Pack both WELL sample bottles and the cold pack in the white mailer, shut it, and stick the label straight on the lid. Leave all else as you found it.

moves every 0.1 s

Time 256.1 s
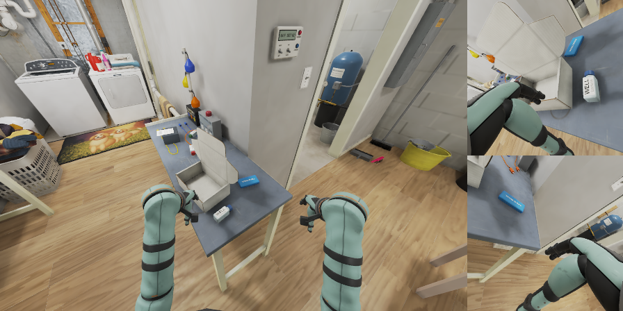C539 R562628325500600500511500599081t513490603i518589604m503590605e554630246 L461628330500600500490500401081t513510603i518411604m503410605e453631252

R500499499 L500499499
R503499496500498500500t500501500i500499500e507501498
R508499490500495500500t500509503i500494502m500497501e518503493
R514500483500491500500t500502501i500498501m500497500e531504487 L500498499
R519500478500487500500t500501501i500498501m500496500e543503480
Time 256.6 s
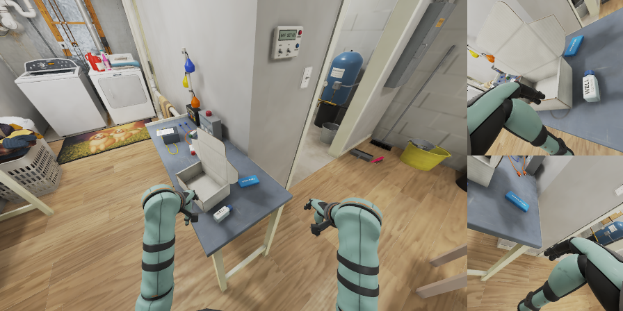C539 R566628320500600500500500600080t513494605i518586605m503587606e562631243 L461628330500600500489500401081t513510603i518411604m503410605e453631252

R522500474500485500500e549500475
R523500473500485500500e541498474
R522501474500485501500
R521501474500485500500
R518500477499487500500
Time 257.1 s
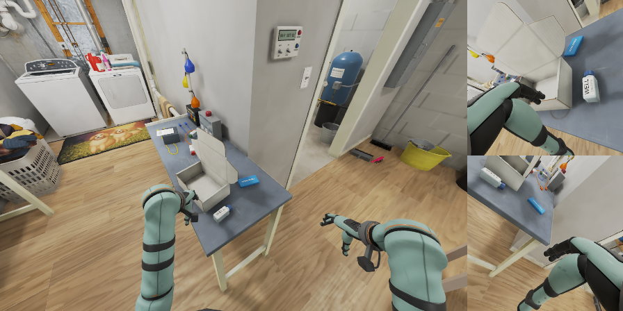C539 R578629306500600501472499596079t513493604i518585606m503585605e582630229 L461628330500600500489500401081t513510603i518411604m503410605e453631253

R514500483499490500500
R509500490500494500500
R503499495
hold
hold
hold
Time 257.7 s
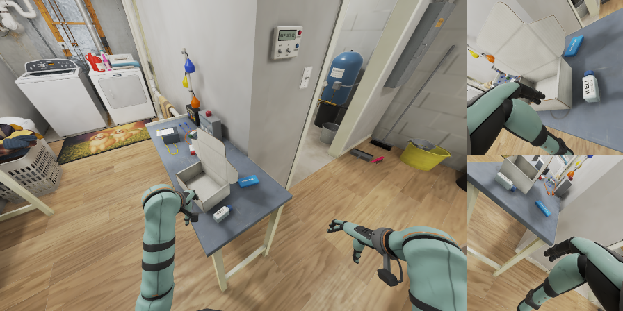C539 R581629302500600500465500594079t513493604i518585606m503585605e586629224 L461628330500600500489500401081t513510603i518411604m503410605e453631253

hold
hold
R499497499
hold
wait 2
B501502499
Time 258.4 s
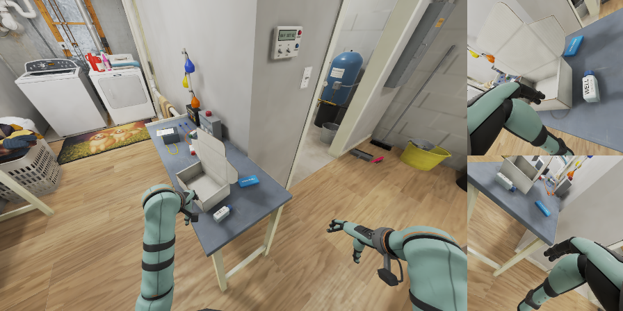C539 R581629302500600500465500594079t513493604i518585606m503585605e587629224 L461628330500600500489500401081t513510603i518411604m503410605e453631253

B502507496
B505514492
B507522488
B509529485
B512535481
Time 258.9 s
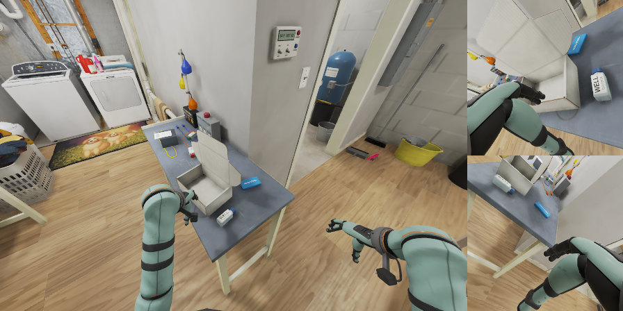C539 R580629302500600500465500594079t513493604i518585606m503585605e588629224 L460628331500600500490500401081t513510603i518411604m503410605e453631252

B514540477
B516546475
B518551472
B520555469
B521558468
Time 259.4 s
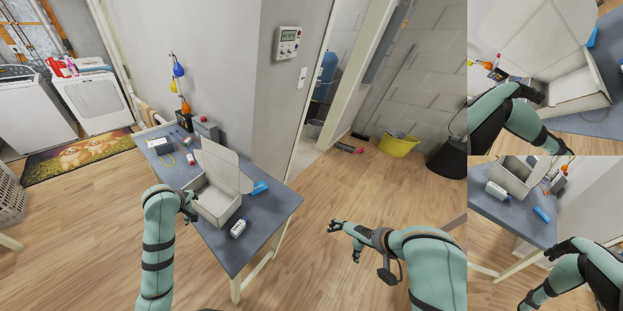C539 R581629302500600500465500594079t513493604i518585606m503585605e589629224 L460628331500600500490500401081t513510603i518411604m503410605e455631251

B522562466
B522564465
B523565464
B524565464
B524565464
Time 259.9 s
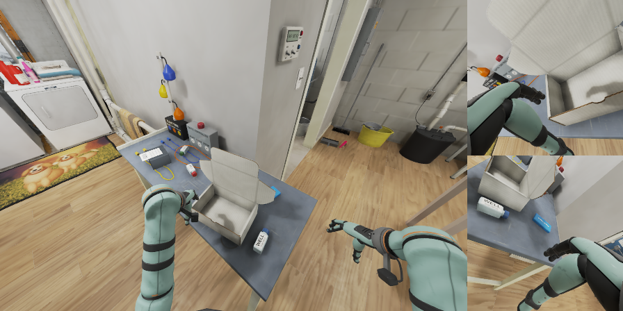C539 R581629302500600500465500594079t513493604i518585606m503585605e590629224 L461628331500600500489500401081t513510603i518411604m503410605e456631251

B523565464
B522563465
B522561466
B521557468
R501499499 B519553470
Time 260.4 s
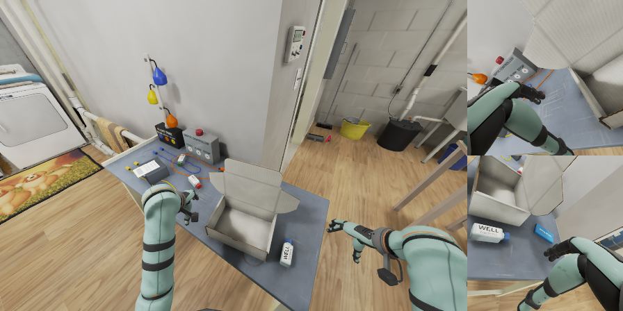C539 R582629302500600500465500594079t513493604i518585606m503585605e590629224 L461628330500600500489500401081t513510603i518411604m503410605e456631251

B517549473
B515544476
B513538480
B511532482
B509526485
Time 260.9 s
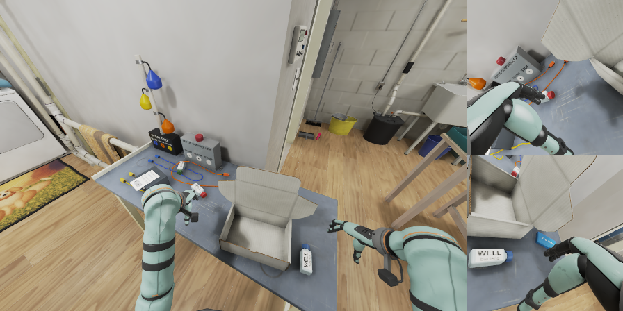C539 R582629302500600500465500594079t513493604i518585606m503585605e588629223 L461628330500600500489500401081t513510603i518411604m503410605e454631252

B506519489
B504512494
hold
hold
hold
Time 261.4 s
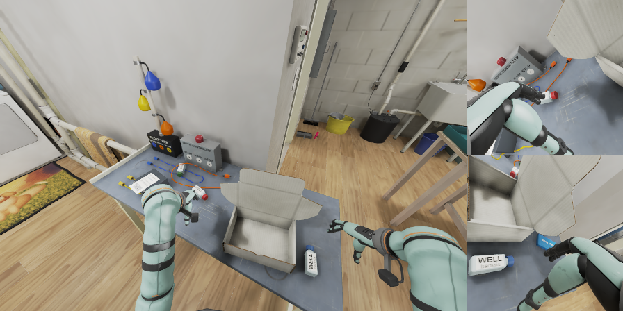C539 R581629302500600500465500594079t513493604i518585606m503585605e587629224 L461628330500600500489500401081t513510603i518411604m503410605e453631252

hold
hold
hold
R502499509500496500500 L498501505500502500500t500495501i500505501m500505500e488501506
R507501519500492500500 L498504512500505500500t500490501i500510501m500511500e474500512
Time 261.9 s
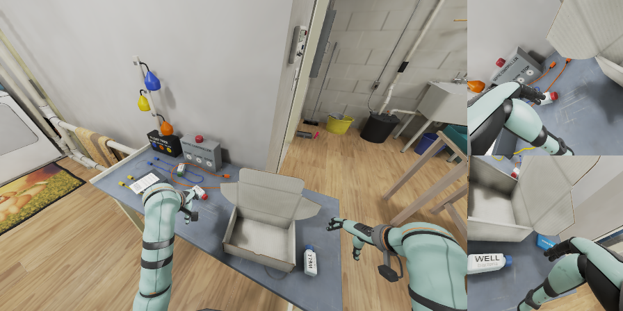C539 R582629305500600500461500592079t513493604i518585606m503585605e588629226 L460628332500600500487500401081t513507604i518415605m503413605e451631254

R512503530500488500500 L497507520500508500500t500489501i500512501m500512500e462498517
R515504538500485500500 L496510525500510499500t500488500i500511500m500512500e454494521
R516504542500484500500 L496511527501511499500t500496500i500502500m500501500e453490523
R516503542501484499500 L495510527501512499500t500485500i500508500m500504500e463488521
R513505542501484499500 L495510527500511499500t500497500i500503500m500504500e477488520
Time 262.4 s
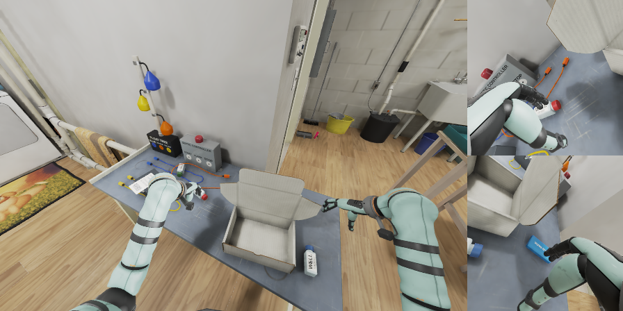C539 R591633327500600499436500577079t513493604i518585606m503585605e593622246 L459635346500600499468499405052t513491605i518428606m504425605e429627264

R507507542501484499500 L496510526501511500500t500491500i500505500e487489519
R497510541501485499500 L497510526501512500500t500503500i500499500m500502500
R486513539501486500500 L496510527501512499500
R475515533501488499500 L496510527501511499500
R467515527501491499500 L496510527501511500500
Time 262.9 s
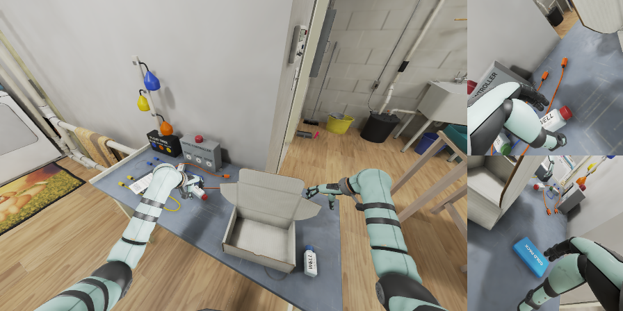C539 R586640346500600499419500559079t513493604i518585606m503585605e589613267 L457641360500600499450500413051t513492605i518429606m504428605e424621275

R463515524501493499500 L496510527501511500500
R463516521501494500500 L497509525501511500500
R470513516501495500500 L497507520501509500500
R479508511501497500500 L498505514500506500500
R489503505 L500501507
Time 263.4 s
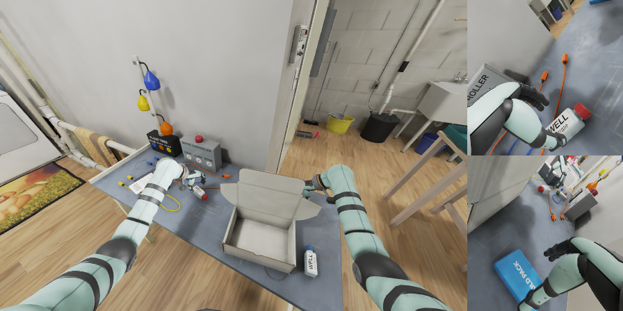C539 R569648357500600500413500550079t513493604i518585606m503585605e580609276 L455646373500600499435499424051t513492605i518428606m504428605e424613286

L500499501501501500500
R499498498500500500500
hold
R500498499
hold
L501497499
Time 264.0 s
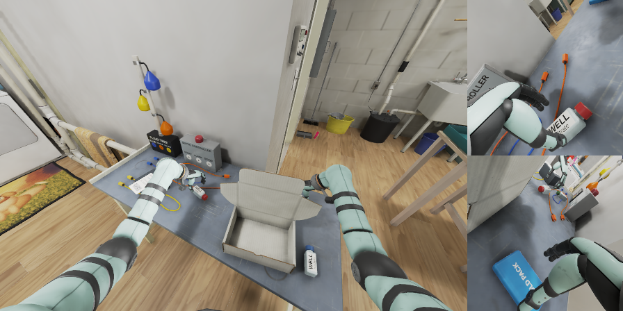C539 R569648357500600500413500550079t513493604i518585606m503585605e579609277 L455646373500600500435500424051t513492605i518428606m504428605e424613286

R501498499
hold
L500498498
hold
hold
R500510499t500501500i500499500 L500510499
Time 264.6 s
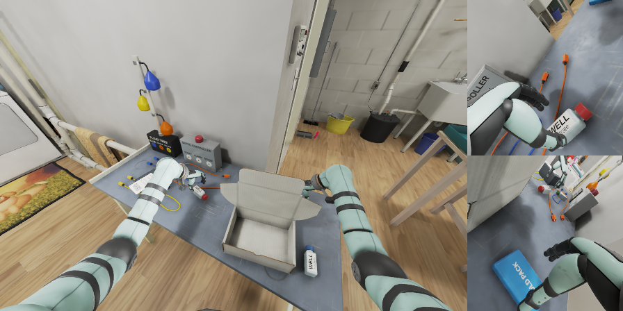C539 R569648358500600500413500550079t513493604i518585606m503585605e580609277 L455646373500600500435500424051t513492605i518428606m504428605e424613286

R500521498500499500500t500506502i500497501m500498500 L500522499t500494500i500504500m500503500
R500526498t500501501i500501500 L500526499t500499500i500501500m500502500
R500524498t500504501i500498500m500498500 L500524498500501500500t500496500i500503500m500502500
R500513498t500513502i500491502m500495500 L500514498t500501500i500500499
Rt500498499i500500499m500500499
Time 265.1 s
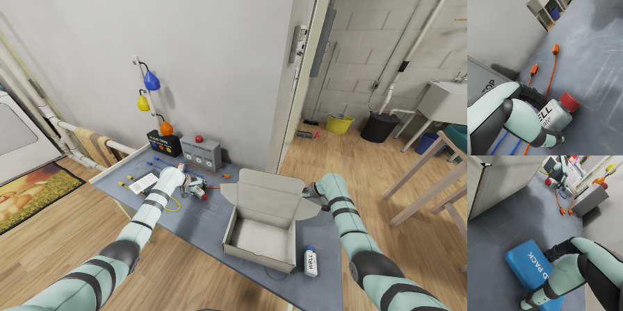C539 R569660357500600500413500549068t513500606i518579607m503582605e578609277 L455658373500600500434500425046t513489605i518431605m504431605e426614285

Rt500501500i500503499m500499500 Li500499500
Rt500501500i500503499m500499500 Lt500498500i500503501m500503500
R500499499t500505501i500501500m500497501 Lt500492500i500509501m500509500
Rt500506500i500500499m500497500 Lt500489500i500511500m500511500
R500498499t500506500i500499500 Lt500492499i500505499m500503499
